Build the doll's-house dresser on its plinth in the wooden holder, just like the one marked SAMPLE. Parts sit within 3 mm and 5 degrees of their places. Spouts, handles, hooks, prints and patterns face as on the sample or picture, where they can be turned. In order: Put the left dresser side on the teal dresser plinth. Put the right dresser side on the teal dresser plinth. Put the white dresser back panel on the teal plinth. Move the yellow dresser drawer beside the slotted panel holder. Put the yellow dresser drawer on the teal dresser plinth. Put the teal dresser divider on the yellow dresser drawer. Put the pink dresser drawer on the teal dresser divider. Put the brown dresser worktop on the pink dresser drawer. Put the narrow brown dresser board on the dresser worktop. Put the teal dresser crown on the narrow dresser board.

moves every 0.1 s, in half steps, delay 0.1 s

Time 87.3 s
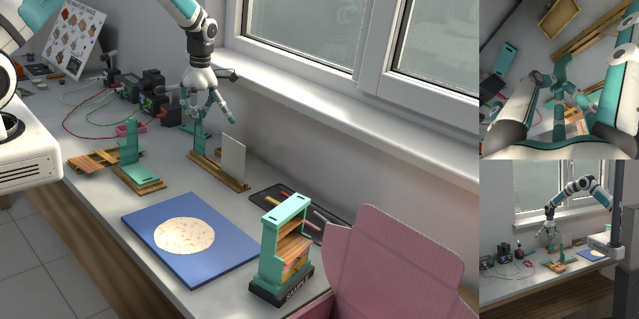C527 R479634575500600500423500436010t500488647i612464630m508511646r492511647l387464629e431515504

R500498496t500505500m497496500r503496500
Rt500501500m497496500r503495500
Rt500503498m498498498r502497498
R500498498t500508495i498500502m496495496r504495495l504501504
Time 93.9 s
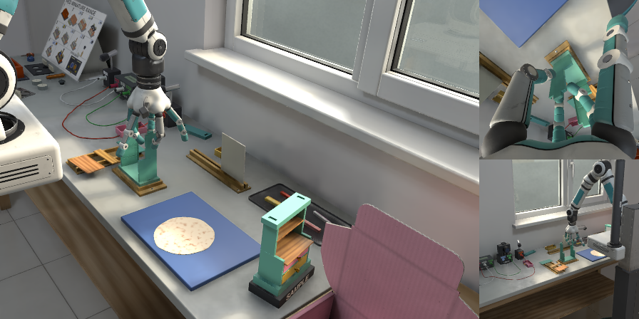C527 R451635529499600498436501577030t500477646i600468640m513518647r487519647l411471645e417490481

R500476498t500506498i512496490m497496498r503495498l478493486
R500466496t500501500i511496490m499499500r501498500l481494487
R500458496t500504498i506498495m498497498r502496498l494498495
R504454498500504500500t500499501m500501501r499501501l497499497
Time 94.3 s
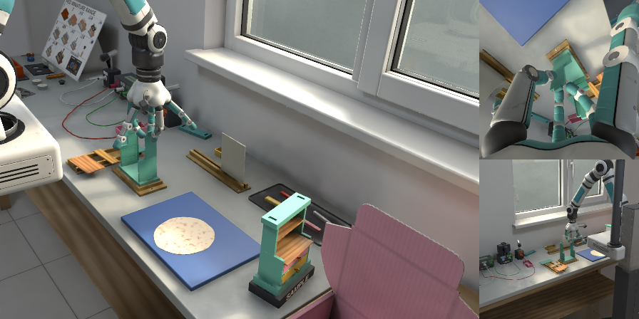C527 R451630529500600498436501577024t500480646i609465633m512516646r489516646l389464631e415489478

R514456501500512500500t500499501i504499496
R532466504500528500500i502499498m501501501r499502501
R549474509500544498500
R571480513500560498500
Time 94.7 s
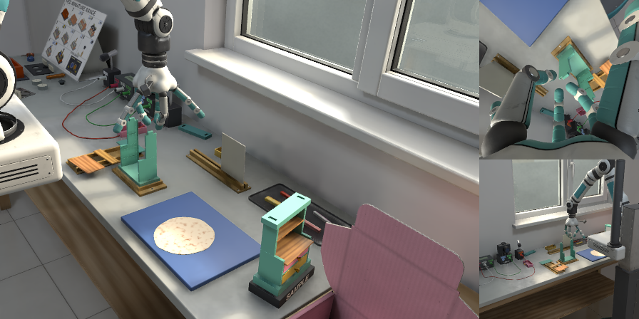C527 R456621530500600498449501586025t500479646i613463629m512517647r488517647l387464629e413486474

R589482516500572500500
R599488519502578500500
R601496519502580498500
R601500519500582498500
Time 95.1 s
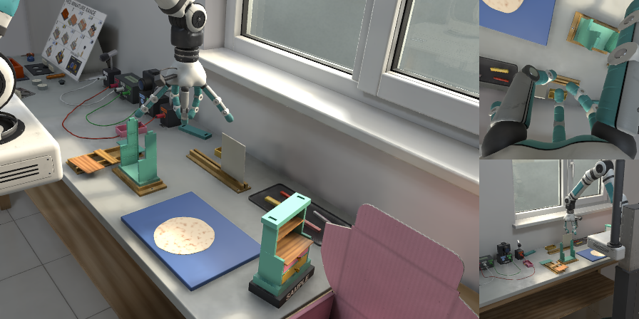C527 R476618534499600499503501600026t500479646i613463629m512517647r488517647l387464629e421490477

R599504519500582498500
R593514517502576498500
R581524514502568498500
R561532510502554498500
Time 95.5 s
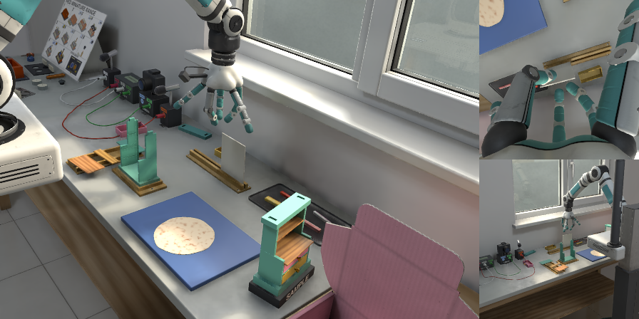C527 R498621539499600500559501581026t500479646i613463629m512517647r488517647l387464629e433499483

R542534507500536498500
R520526503500520498500
R506516498
hold
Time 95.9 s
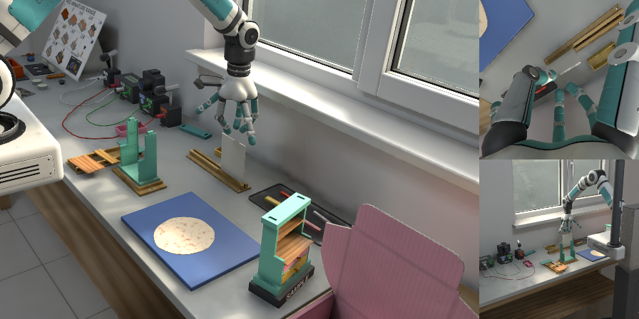C527 R506628541500600500577500564026t500479646i613463629m512517647r488517647l387464629e441507487

hold
R500498498
hold
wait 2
R498508498
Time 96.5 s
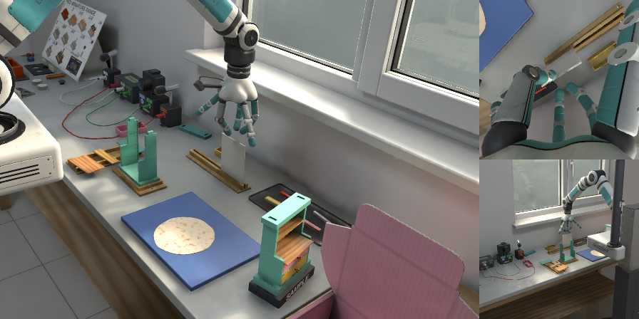C527 R506628541500600500577500564026t500479646i613463629m512517647r488517647l387464629e441507487

R498520498
R500530498
R500532498
R498526498
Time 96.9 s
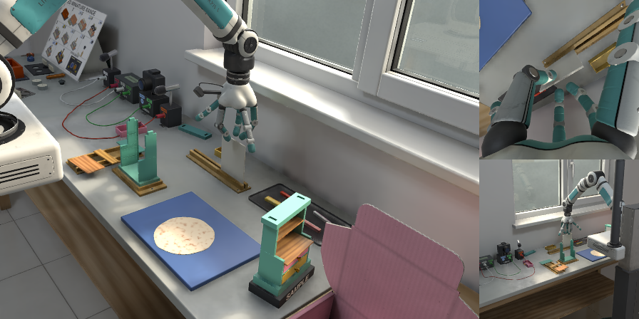C527 R506635541500600500577500564026t500479646i613463629m512517647r488517647l387464629e443510488

R498514498
R500506496
R500500496
hold
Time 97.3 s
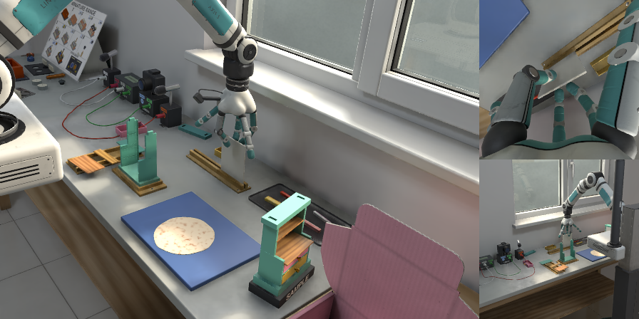C527 R506637541500600500577500564026t500479646i613463629m512517647r488517647l387464629e444511489

hold
R498500498t500501500m499499500r501498500
R500502498t500505500m497496500r503496500
R500502498r503496500
R500502498t500505500m497496500r503495500
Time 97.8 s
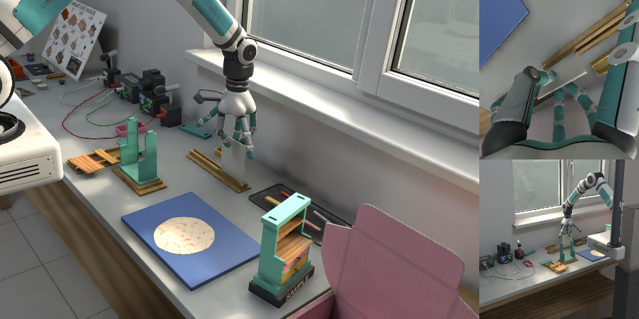C527 R506637541500600500577500564021t500482647i613463629m511515647r489515647l387464629e444511489

Rt500505500m497496500r503495500
R498500496t500505500m497496500r503495500
Rt500505500m497496500r504495499
R500498498t500505500m497495500r504495499
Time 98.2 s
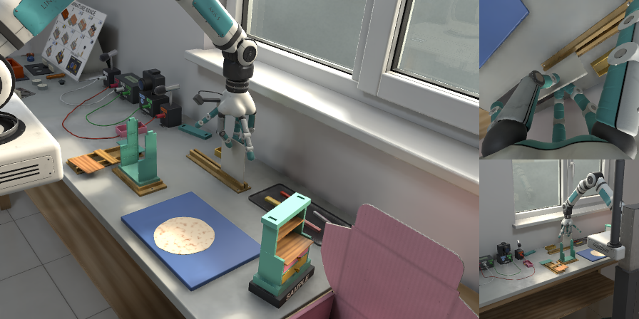C527 R506638541500600500577500564009t500488647i613463629m508511647r493509647l387464629e444512489

Rt500505500m496495499r505494501
Rt500500499m495494501r502498500
Rt500499499i502500498m495494501r501499498l499499498
Ri498501502r501500497l506502505
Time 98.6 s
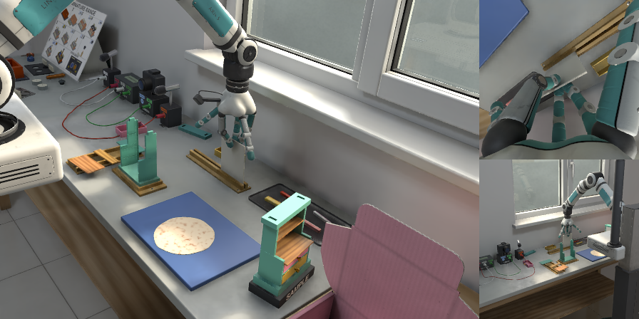C527 R506638541500600500577500564005t500489647i613463629m507507651r493507649l387464629e444512489

Ri495502505
Ri494502505l506502505
Ri494502505l506502505
Ri494502505l506502504
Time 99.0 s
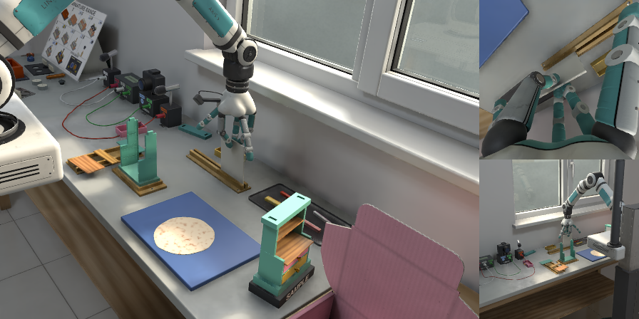C527 R506638541500600500577500564004t500488647i607465634m506506651r493507647l393465634e444512489

Ri494502504l506502504
Ri494502504l506502504
Ri494502504l506502504
Ri494502504l506502504
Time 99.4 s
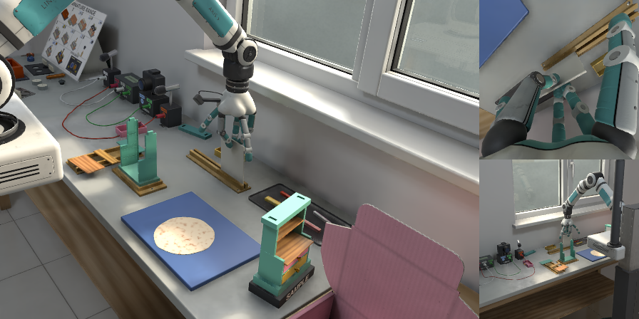C527 R506638541500600500577500564004t500488647i600468639m506506651r493507647l400468638e444512489

Ri494502504l506502504
Ri494502503l506502503
Ri496501502l506502503
Ri497501502l506502503
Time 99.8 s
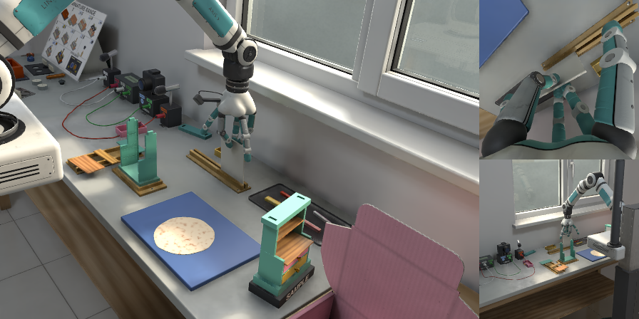C527 R506638541500600500577500564004t500488647i593470644m506506651r493507647l407470643e444512489

R500490496i496501502
R498478496i497501501l504501502
R498466498i499500500l503501502
R496458498i499500500
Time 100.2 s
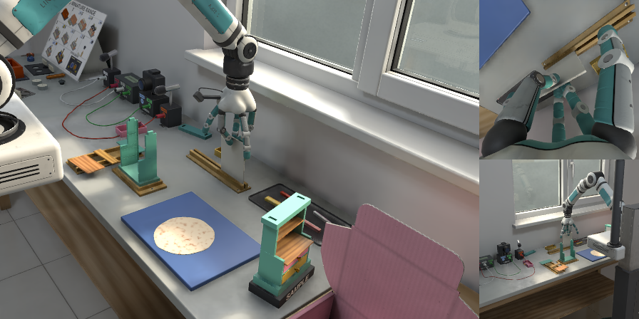C527 R506635541500600500577500564004t500488647i589471646m506506651r493507647l412472646e444511489

R486450497i498501501
R472444496502502500500m496497498
R454436499i498501501
R438430500502500498500
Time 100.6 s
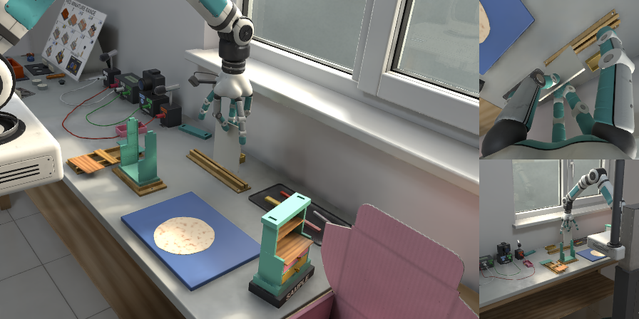C527 R501624541500600501577499563004t500488647i588472646m506506651r493508647l414472647e439504486

R426424499i499500500
R420420498502500498500i499500500
R414422498502500498500i499500500
R408430498502500498500
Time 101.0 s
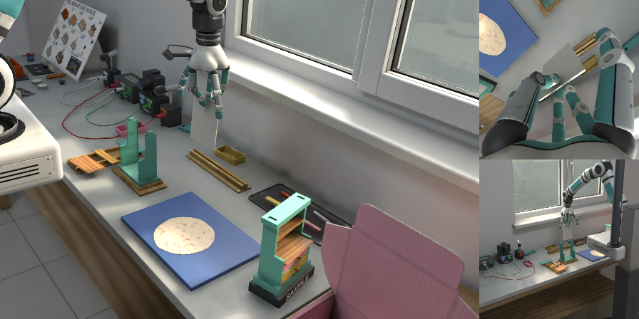C527 R485607541503600503577496564004t500488647i586472646m505506651r493508647l414472647e424492478

R404442499
R398456499502502500500
R398472499502502498500
R402484497
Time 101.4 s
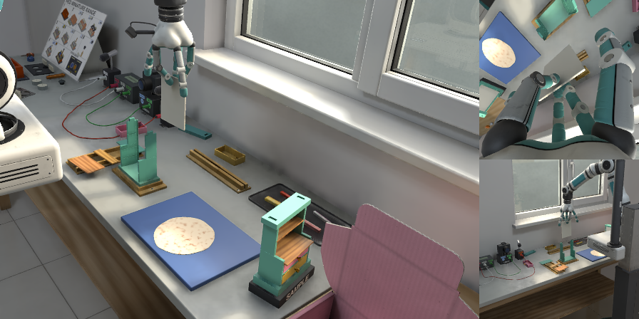C527 R463596541505600504578494563004t500488647i586472647m505506651r493508647l414472647e409484468

R422494499
R446502498502500500500
R472508498
R488508497
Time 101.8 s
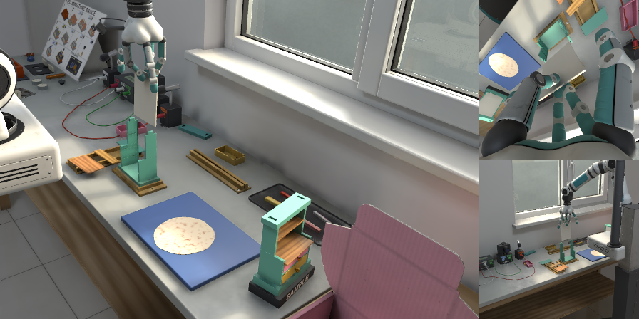C527 R447596541506600505578492563004t500488647i586472647m505506651r493508647l414472647e401481462

hold
hold
hold
hold
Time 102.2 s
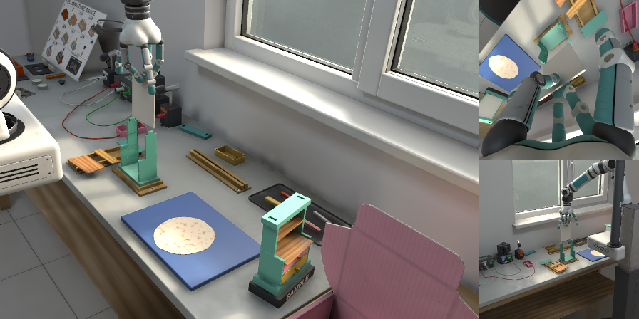C527 R447596542506600505578493563004t500488647i586472647m505506651r493508647l414472647e401481462

hold
R500500498500502500500
R500500498500506500500
R500500498502510498500
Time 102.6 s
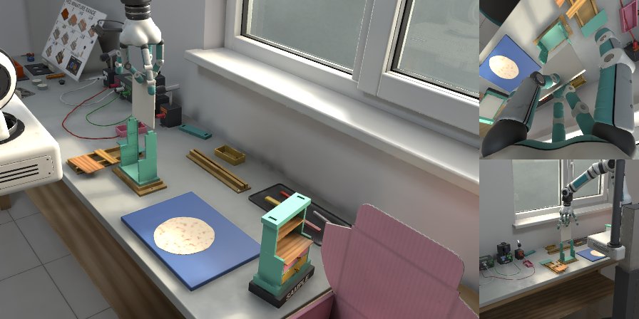C527 R447596542506600505578493562004t500488647i586472647m505506651r493508647l414472647e401481462

R500500498502510498500
R498504498500508498500
R498510498500506500500
R500510498
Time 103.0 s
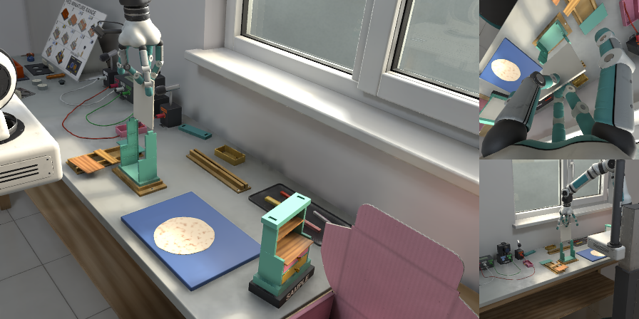C527 R447598542507600505582491556004t500488647i586472647m505506651r493508647l414472647e401481462

R500506496
R500506496
R500510496
R500510496
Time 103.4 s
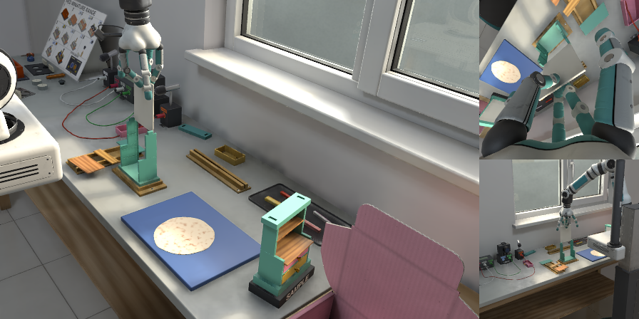C527 R447600542507600505583492555004t500488647i586472647m505506651r493508647l414472647e401481464

R500506498
hold
hold
hold
R500492496
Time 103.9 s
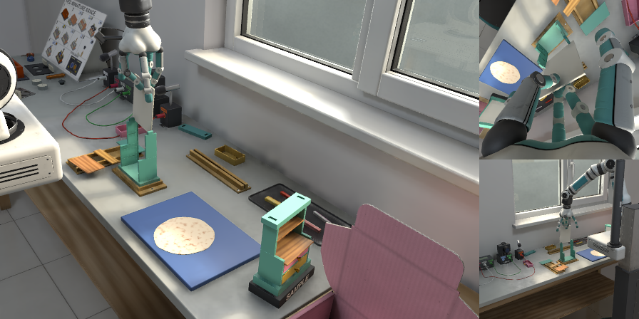C527 R447601542507600505583492556004t500488647i586472647m505506651r493508647l414472647e402482464

R500486496
R498484496
R498484498
R500488498
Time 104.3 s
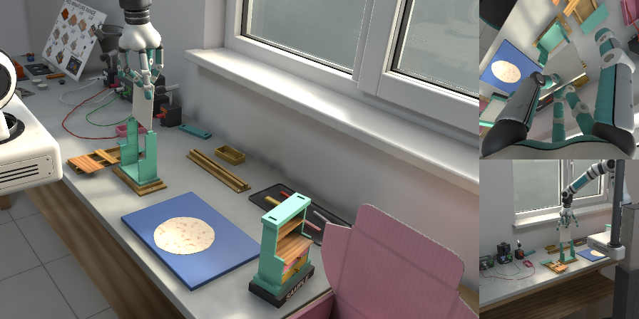C527 R447599542507600505583492556004t500488647i586472647m505506651r493508647l414472647e401481463

hold
hold
hold
hold
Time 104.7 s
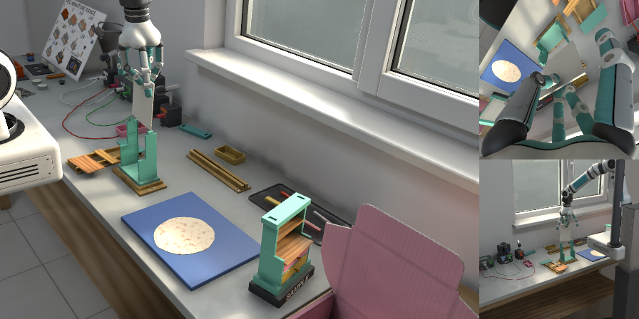C527 R447598542507600505583492556004t500488647i586472647m505506651r493508647l414472647e401481463

hold
R500498498500500498500
hold
R498496498498500496500
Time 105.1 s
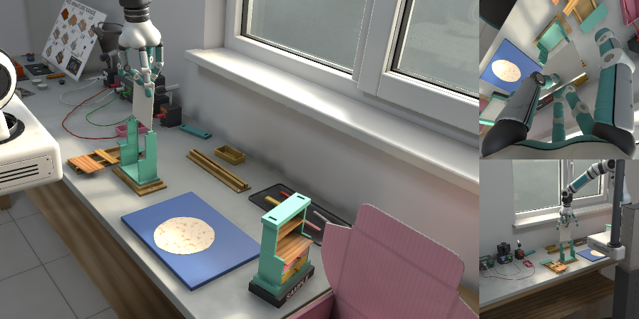C527 R447598542508600505583491556004t500488647i586472647m505506651r493508647l414472647e401481463

R498496498496500496500
R500496498496500494500
R500496498496500494500
R498494498496500494500
